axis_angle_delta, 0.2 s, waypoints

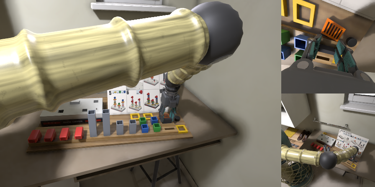R 827 -495 60, 0 1 -100, 48 -88 0, 49. Camera 72 -561 633, 83 24 -51, 32 -95 6

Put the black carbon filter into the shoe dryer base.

position: 0.0 0.0 0.0; gripper: 4.3
